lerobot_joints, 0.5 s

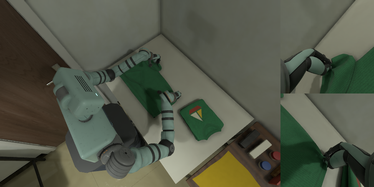R joints 46 19 -46 88 39 -93 85, 541 -40 796, 0 0 -100, 100 2 0, 0, tips 15 41 101, 19 49 105, 4 43 104. L joints 35 23 -3 80 41 -81 34, 609 289 803, 1 0 -100, -100 -2 -1, 0, tips 14 -39 101, 19 -46 105, 4 -41 102. Torso joints 245. Base. Camera 207 -332 1859, 12 40 -91, 84 -53 -12
{"right_j1.pos": 46.3, "right_j2.pos": 19.0, "right_j3.pos": -46.4, "right_j4.pos": 88.4, "right_j5.pos": 38.6, "right_j6.pos": -93.4, "right_j7.pos": 84.9, "right_grip.pos": 0, "right_thumb_x.pos": 14.6, "right_thumb_y.pos": 40.8, "right_thumb_z.pos": 100.7, "right_index_x.pos": 18.9, "right_index_y.pos": 48.7, "right_index_z.pos": 105.5, "right_middle_x.pos": 3.6, "right_middle_y.pos": 43.4, "right_middle_z.pos": 103.9, "left_j1.pos": 34.7, "left_j2.pos": 22.7, "left_j3.pos": -3.0, "left_j4.pos": 80.1, "left_j5.pos": 40.6, "left_j6.pos": -81.2, "left_j7.pos": 33.9, "left_grip.pos": 0, "left_thumb_x.pos": 14.1, "left_thumb_y.pos": -39.5, "left_thumb_z.pos": 101.4, "left_index_x.pos": 18.8, "left_index_y.pos": -46.2, "left_index_z.pos": 105.2, "left_middle_x.pos": 4.0, "left_middle_y.pos": -40.6, "left_middle_z.pos": 101.8, "t1.pos": 245.1, "forward.pos": 0.0, "left.pos": 0.0, "turn_left.pos": 0.0}

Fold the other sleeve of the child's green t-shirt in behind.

{"right_j1.pos": 45.6, "right_j2.pos": 19.8, "right_j3.pos": -46.2, "right_j4.pos": 93.1, "right_j5.pos": 37.1, "right_j6.pos": -96.2, "right_j7.pos": 86.8, "right_grip.pos": 0, "right_thumb_x.pos": 22.4, "right_thumb_y.pos": 78.6, "right_thumb_z.pos": 65.6, "right_index_x.pos": 14.5, "right_index_y.pos": 11.6, "right_index_z.pos": 79.4, "right_middle_x.pos": 4.1, "right_middle_y.pos": 28.5, "right_middle_z.pos": 94.1, "left_j1.pos": 31.9, "left_j2.pos": 23.3, "left_j3.pos": -0.3, "left_j4.pos": 92.5, "left_j5.pos": 44.1, "left_j6.pos": -90.4, "left_j7.pos": 38.3, "left_grip.pos": 0, "left_thumb_x.pos": 22.3, "left_thumb_y.pos": -79.1, "left_thumb_z.pos": 64.9, "left_index_x.pos": 14.3, "left_index_y.pos": -11.0, "left_index_z.pos": 79.9, "left_middle_x.pos": 4.1, "left_middle_y.pos": -28.8, "left_middle_z.pos": 94.0, "t1.pos": 245.9, "forward.pos": 0.1, "left.pos": 0.1, "turn_left.pos": 0.0}
